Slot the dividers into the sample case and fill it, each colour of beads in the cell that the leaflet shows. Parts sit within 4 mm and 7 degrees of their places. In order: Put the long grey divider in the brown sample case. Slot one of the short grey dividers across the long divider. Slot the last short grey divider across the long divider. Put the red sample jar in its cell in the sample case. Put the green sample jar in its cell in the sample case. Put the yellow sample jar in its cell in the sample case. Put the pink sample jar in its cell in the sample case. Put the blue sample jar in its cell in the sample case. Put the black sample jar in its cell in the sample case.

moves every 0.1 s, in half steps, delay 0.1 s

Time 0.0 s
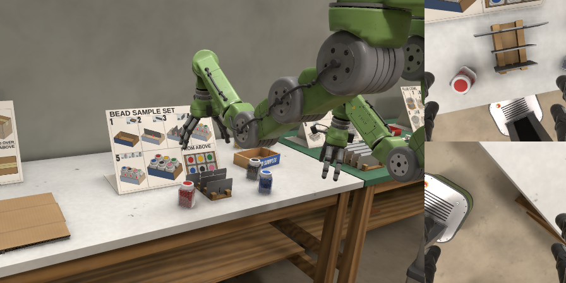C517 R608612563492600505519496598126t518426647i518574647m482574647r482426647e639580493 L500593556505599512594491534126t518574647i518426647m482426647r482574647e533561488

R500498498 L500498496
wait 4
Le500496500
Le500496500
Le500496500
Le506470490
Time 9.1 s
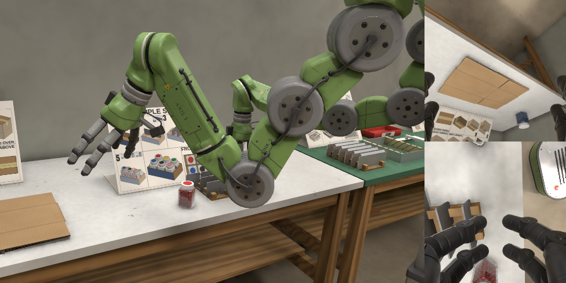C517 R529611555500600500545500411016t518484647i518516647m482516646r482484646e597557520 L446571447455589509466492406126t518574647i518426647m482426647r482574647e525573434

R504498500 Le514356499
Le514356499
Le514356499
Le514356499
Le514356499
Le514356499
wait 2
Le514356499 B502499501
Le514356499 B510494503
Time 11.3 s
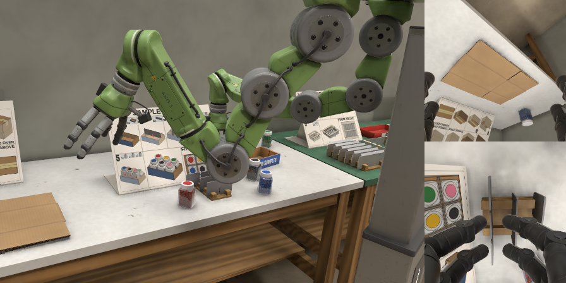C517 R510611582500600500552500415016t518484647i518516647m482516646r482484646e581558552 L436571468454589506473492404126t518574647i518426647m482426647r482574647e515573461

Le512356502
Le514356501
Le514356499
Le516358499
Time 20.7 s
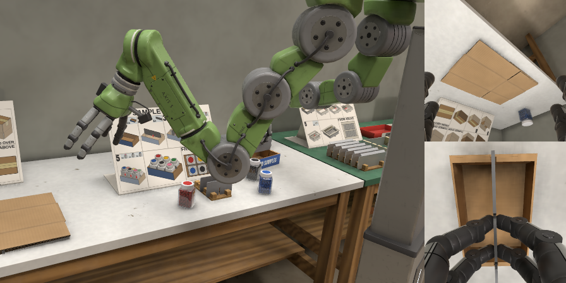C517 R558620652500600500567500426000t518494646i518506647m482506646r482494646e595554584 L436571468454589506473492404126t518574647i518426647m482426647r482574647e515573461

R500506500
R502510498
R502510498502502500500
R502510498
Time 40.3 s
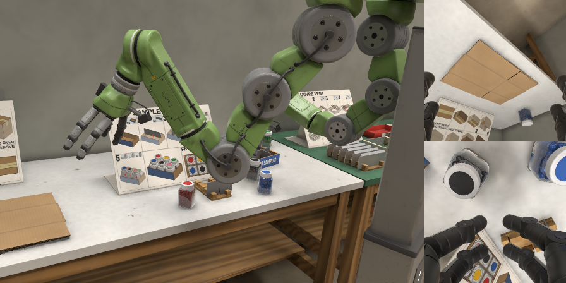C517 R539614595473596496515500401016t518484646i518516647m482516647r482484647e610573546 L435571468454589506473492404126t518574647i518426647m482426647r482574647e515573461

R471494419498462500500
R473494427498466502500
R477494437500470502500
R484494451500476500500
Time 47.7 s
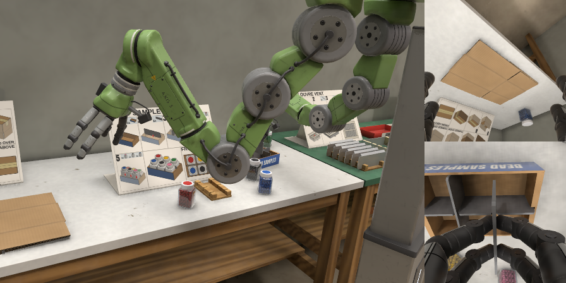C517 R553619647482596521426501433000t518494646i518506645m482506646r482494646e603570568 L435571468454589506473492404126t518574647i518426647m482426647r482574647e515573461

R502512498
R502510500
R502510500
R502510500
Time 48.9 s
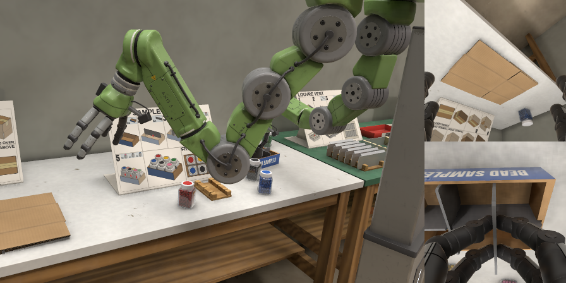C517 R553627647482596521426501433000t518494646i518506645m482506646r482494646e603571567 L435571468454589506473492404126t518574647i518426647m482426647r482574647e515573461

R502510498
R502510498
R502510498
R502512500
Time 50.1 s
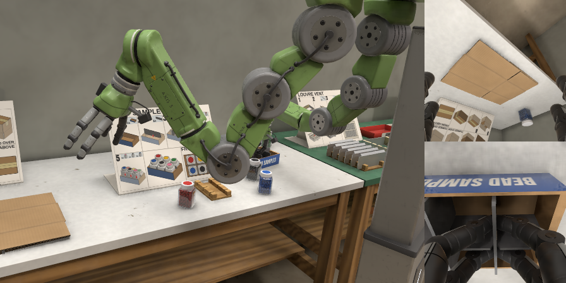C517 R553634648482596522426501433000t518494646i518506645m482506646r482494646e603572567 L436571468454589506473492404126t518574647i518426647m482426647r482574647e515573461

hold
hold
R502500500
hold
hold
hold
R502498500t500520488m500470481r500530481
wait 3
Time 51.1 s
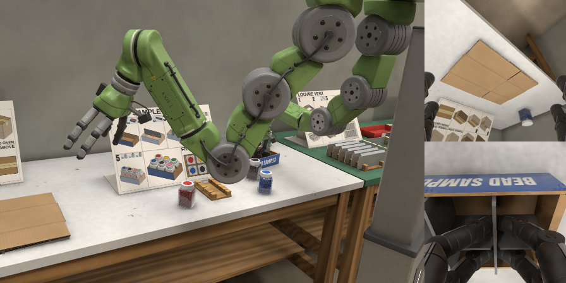C517 R553634648482596521426501433000t518494646i518507645m482506646r482494646e603572567 L435571468454589506473492404126t518574647i518426647m482426647r482574647e515573461

R502502498t500515492i500479489m500478488r500522488
R502504498t500504498i500493497m500493497r500507497
Rt500499500i500501500m500501500r500499500
Rt500499500i500501500m500501500r500499500
Rt500498500i500502500m500501500r500499500
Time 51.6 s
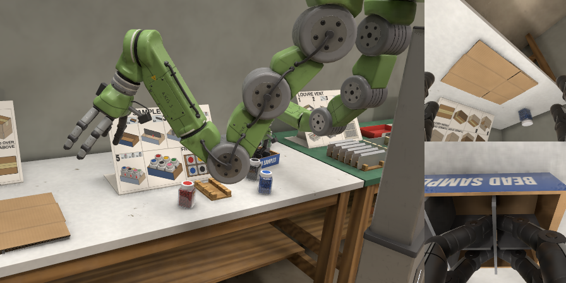C517 R553634648481596522426501433000t518493646i518508646m482508646r482492646e603572567 L436571468454589506473492404126t518574647i518426647m482426647r482574647e515573461

R502502498t500498500i500502500m500502500r500498500
R502488498t500494500i500506500m500507500r500493500
R502470498t500488500i500512500m500513499r500487499
R502450498t500484501i500516501m500517500r500483500
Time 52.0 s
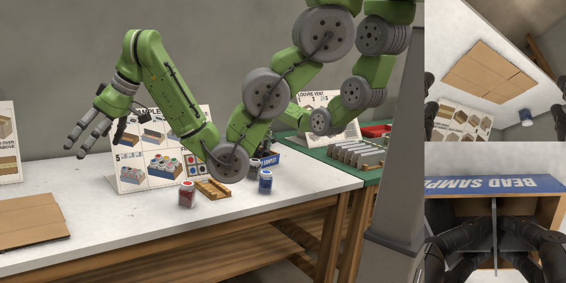C517 R553634647482596521426501433005t518489646i518511646m482511646r482489646e603572567 L435571468454589506473492404126t518574647i518426647m482426647r482574647e515573461

R500438492t500482500i500519500m500518500r500482500
R491436480500502500500t500482500i500519500m500519500r500482500
R484442463t500482500i500519500m500519500r500482500
R474446443500504502500t500487500i500515500m500515500r500485500
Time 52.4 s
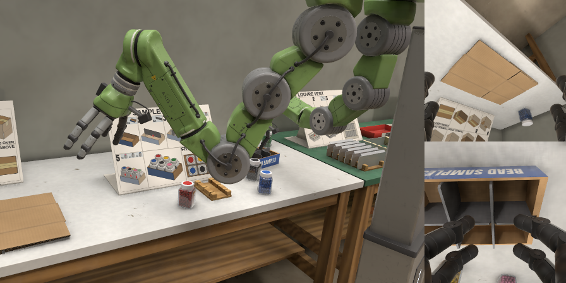C517 R552622646481596522425501434047t518468646i518531646m482531646r482469646e603571566 L436571468454589506473492404126t518574647i518426647m482426647r482574647e515573461

R465446428502504502500i500509500m500509500
R459450416502504502500t500497500
R458452410500506502500
R456458406500506502500
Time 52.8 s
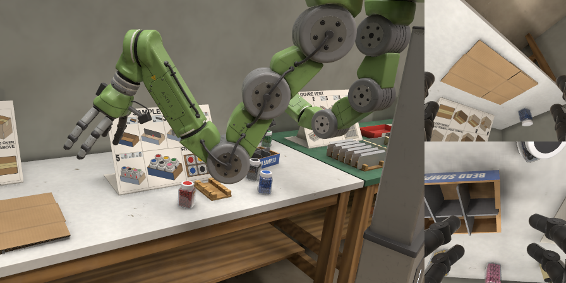C517 R545612632481595524423501436074t518455646i518545646m482545646r482455646e603572558 L435571468454589506473492404126t518574647i518426647m482426647r482574647e515573461

R454462406500504502500
R452470406500504502500
R450474406500506502500
R448482402502506502500
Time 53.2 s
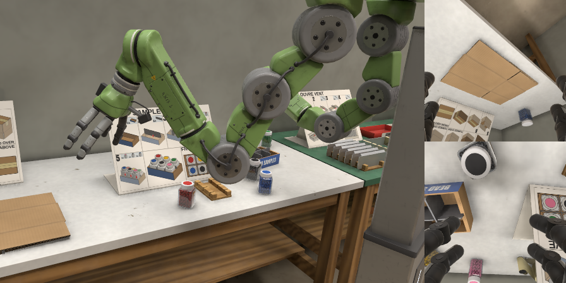C517 R536604613480595526421500439074t518455647i518545646m482545646r482455646e603572551 L435571468454589506473492404126t518574647i518426647m482426647r482574647e515573461

R448486402502504502500
R448492402500504502500
R448496404500506502500
R446502404
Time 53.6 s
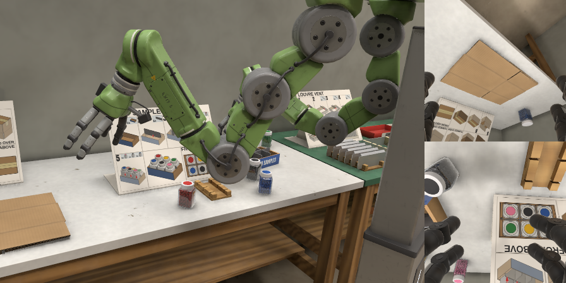C517 R524601593481594528419501442074t518455647i518545646m482545646r482455646e600572545 L435571468454589506473492404126t518574647i518426647m482426647r482574647e515573461

R446506404500504502500
R446508406502504502500
R448510406502506502500
R448510408502504504500
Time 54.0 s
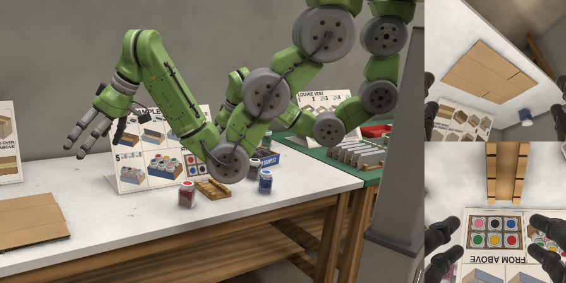C517 R512602573481593530416501445074t518455647i518545646m482545646r482455646e595572540 L435571468454589506473492404126t518574647i518426647m482426647r482574647e515573461

R446512408500504504500
R446514408500504502500
R448516408500504502500
R453516416500504504500
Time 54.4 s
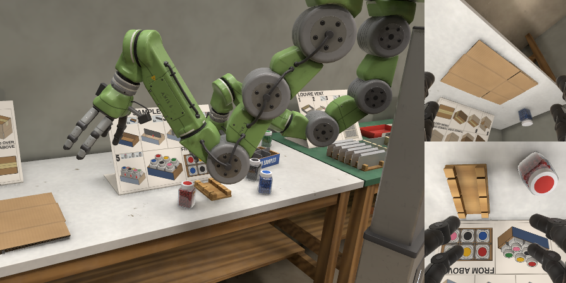C517 R501605554481593533414501449074t518455647i518545646m482545646r482455646e586570534 L435571468454589506473492404126t518574647i518426647m482426647r482574647e515573461

R459514428500504504500
R470508449500502502500
R481504467
R493502484500500502500
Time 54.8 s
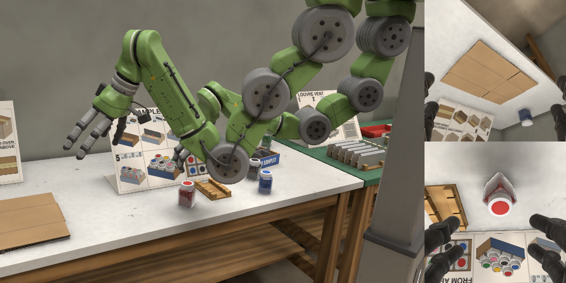C517 R491608539482592534413501451074t518455647i518545646m482545646r482455646e578567528 L435571468454589506473492404126t518574647i518426647m482426647r482574647e515573462

hold
hold
hold
hold
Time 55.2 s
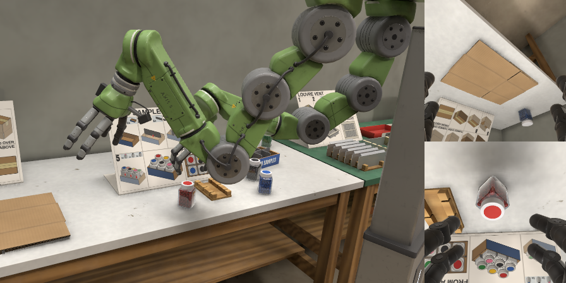C517 R490608537481592534413500451074t518455647i518545646m482545646r482455646e577567527 L435571468454589506473492404126t518574647i518426647m482426647r482574647e515573462

hold
R500504508t500505500i500495500m500495500r500505500
R497512516500502500500
R493526528500504500500t500505500i500495500m500495500r500505500
R489534534500504500500t500505500i500495500m500495500r500505500
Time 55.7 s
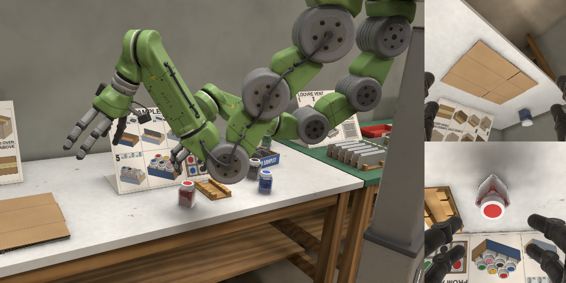C517 R489609538481592534412500452068t518458647i518542646m482542646r482458646e576567528 L435571468454589506473492404126t518574647i518426647m482426647r482574647e515573462

R489536534500504500500t500505500i500495500m500495500r500505500
R491534528500504502500t500502500i500497500m500497500r500503500
R497536516t500510498i500486498m500486498r500514498
R502536508t500503500i500496500m500497500r500503500
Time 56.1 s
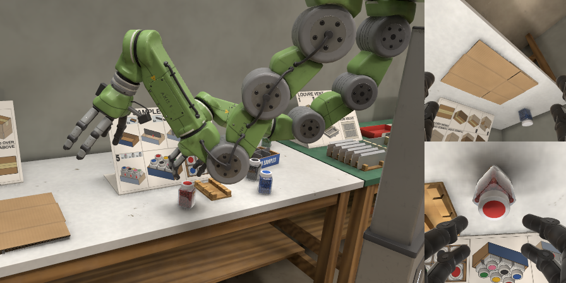C517 R487617545483592535411500455058t518463647i518537646m482537646r482463646e574567530 L435571468454589506473492404126t518574647i518426647m482426647r482574647e515573462

R504530504t500499500i500501500m500501500r500499500
R504524500m500505501r500495501
R502512500
hold
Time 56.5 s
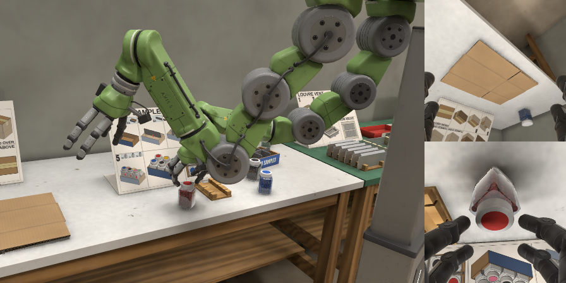C517 R486623546482592535411500455053t518465646i518534646m482534646r482466646e575568531 L435571468454589506473492404126t518574647i518426647m482426647r482574647e515573461

hold
hold
Rt500505500i500495500m500494500r500506500
Rt500511500i500489500m500489500r500511500
Rt500511500i500488500m500488500r500512500
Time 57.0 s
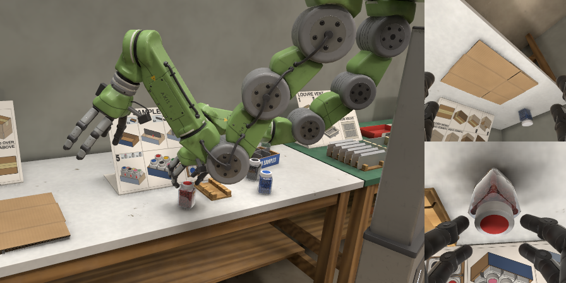C517 R486624546482592535411500455053t518465646i518534646m482534647r482466647e575568531 L435571468454589506473492404126t518574647i518426647m482426647r482574647e515573461

Rt500511500i500489500m500488500r500512500
Rt500502499i500497499m500497499r500503499
Rt500508497i500487496m500491496r500509496
R504486500t500513495i500478492m500485493r500515493
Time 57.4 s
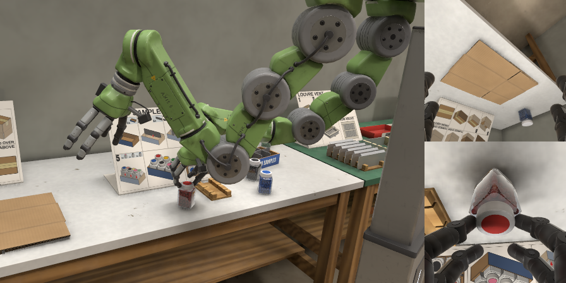C517 R486624546482592535411500455038t518474647i518528647m482521646r482479646e575568531 L435571468454589506473492404126t518574647i518426647m482426647r482574647e515573462

R506470502t500516495i500477492m500484493r500516493
R515454515500502500500t500518495i500475492m500487496r500513496
R529446529500506500500
R542444544500508500500r500504500
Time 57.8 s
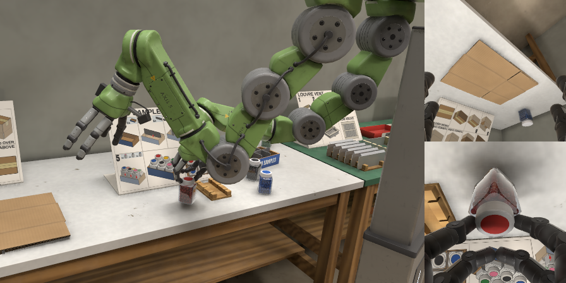C517 R487619547482592535411500455036t518474646i518526646m482507640r482493640e576568531 L435571468454589506473492404126t518574647i518426647m482426647r482574647e515573461

R552448554500510500500r500504499
R561450565500514498500
R567452573500516498500
R571454581500516498500
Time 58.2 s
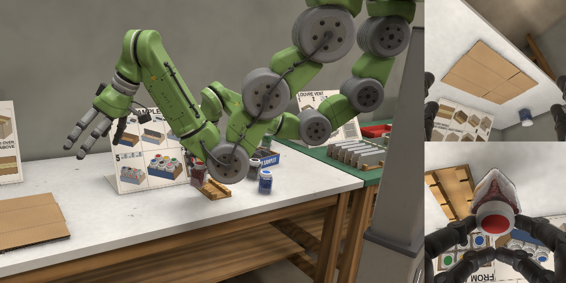C517 R497608557484592536408499461036t518475647i518527646m482506641r482494641e582570535 L435571468454589506473492404126t518574647i518426647m482426647r482574647e515573461

R571460585500514498500
R570466587502516498500
R568474589502516498500
R566482593502516498500
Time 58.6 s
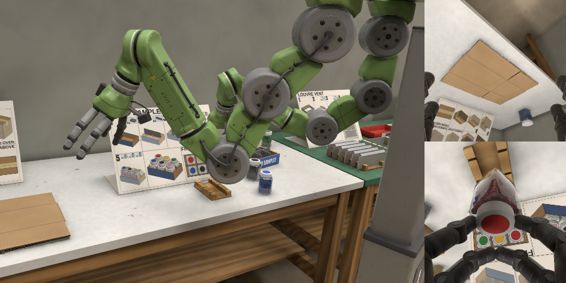C517 R511600574488592537404499471036t518475647i518527646m482506641r482494641e590571540 L435571468454589506473492404126t518574647i518426647m482426647r482574647e515573461

R564488597500516498500
R562494601500516500500
R560500601502514500500
R556506600502514498500e513496527
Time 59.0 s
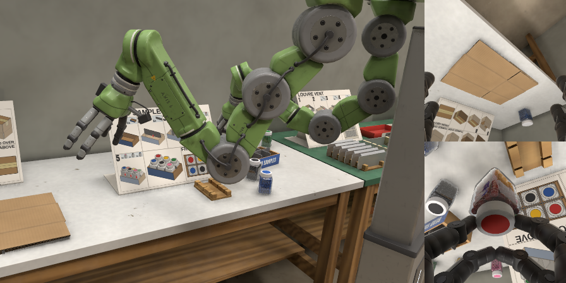C517 R524597594492592538402499481036t518475647i518527646m482506641r482494641e595571545 L435571468454589506473492404126t518574647i518426647m482426647r482574647e515573461

R554508600502516498500
R552510600502516500500
R550512602502514500500
R550516602500514500500
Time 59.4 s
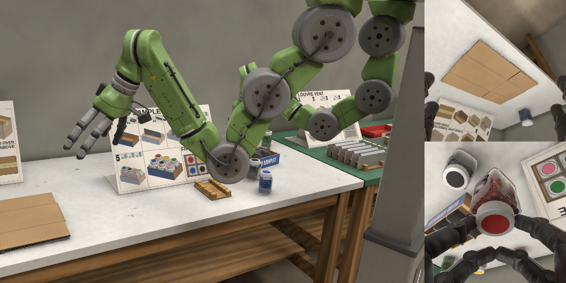C517 R535599614497592539400500492036t518475647i518527646m482506641r482494641e597571551 L435571468454589506473492404126t518574647i518426647m482426647r482574647e515573461

R548516602500514500500
R542516592502514500500
R535514580502512500500
R526510557502508500500
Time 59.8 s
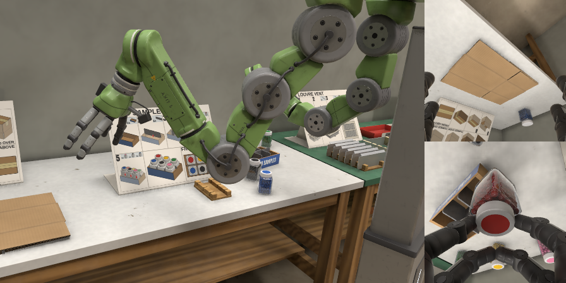C517 R544603635501592539400500502036t518475647i518527646m482506641r482494641e596570560 L435571468454589506473492404126t518574647i518426647m482426647r482574647e515573461

R518506539
R509502518502502500500
Rt500512496i500482495m500502501r500498501
R502498498t500508498i500488497m500508503r500492503
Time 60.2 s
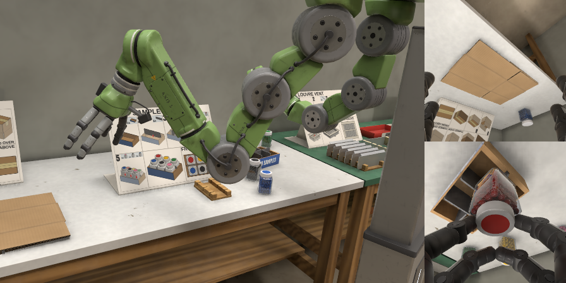C517 R548605644503592539400500506036t518475647i518527646m482506641r482494641e596569564 L435571468454589506473492404126t518574647i518426647m482426647r482574647e515573461

hold
Ri500487497
hold
R500498506
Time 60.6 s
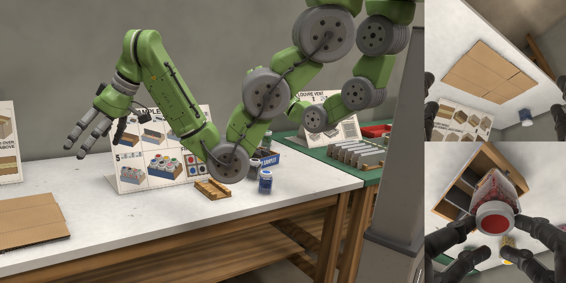C517 R548605644503592539400500506037t518474647i518527646m482513644r482487644e596569564 L435571468454589506473492404126t518574647i518426647m482426647r482574647e515573461

R493498514500500502500
R487500525
R481502533
R481508533t500511497i500485496m500497499r500503499
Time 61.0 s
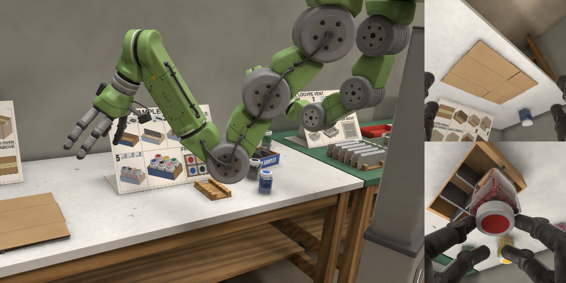C517 R546605647502592539400500506037t518474647i518527647m482514644r482486644e594568566 L436571468454589506473492404126t518574647i518426647m482426647r482574647e515573461

R489520520500498500500t500512496i500482495m500495498r500505498
R498530506t500514495i500480494m500493497r500507497
R502534500t500515495i500478493m500493497r500507497
R502536498t500510497i500485496m500502501r500498501
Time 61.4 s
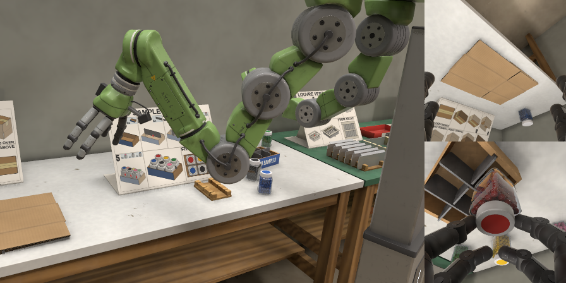C517 R543609652502592539400500505036t518475646i518527647m482510642r482490642e591566570 L435571468454589506473492404126t518574647i518426647m482426647r482574647e515573461

R502534498t500508498i500487497m500507503r500493503
R502536498
R502536500m500504501r500496501
R502534498m500501500r500499500
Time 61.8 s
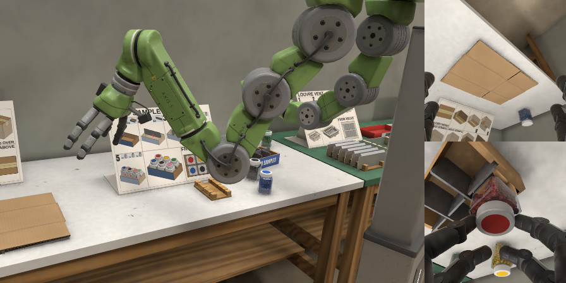C517 R543617652502592539400500505037t518474647i518527647m482513644r482487644e592568569 L436571468454589506473492404126t518574647i518426647m482426647r482574647e515573461

R502528500t500509497i500486496m500499499r500501499
R502522498t500511497i500483496m500496499r500504499
Rt500513496i500481494m500494498r500506498
Rt500511497i500484495m500498499r500502499
